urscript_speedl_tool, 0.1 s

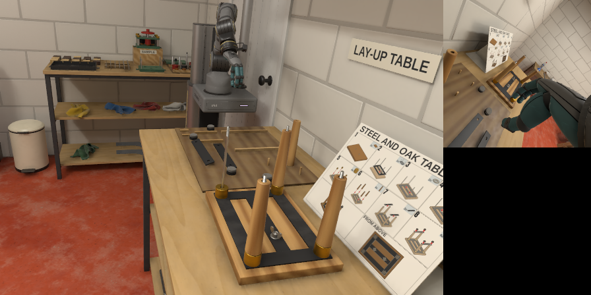R 72 271 1192, 3 99 -11, 28 -12 -95, 42, tips 12 12 105, 20 67 105, 5 67 105. Base. Camera 571, 4 40 92, 100 -9 0

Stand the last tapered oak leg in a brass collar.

speedl(in_tool([0.225, 0.066, 0.062, 0.06, 0.00, -0.20]), a=5)
rq_move(122)
set_thumb([0.000, 0.000, 0.000])
set_index([0.000, 0.000, 0.000])
set_middle([0.000, 0.000, 0.000])
set_base([0.000, 0.000, 0.00])
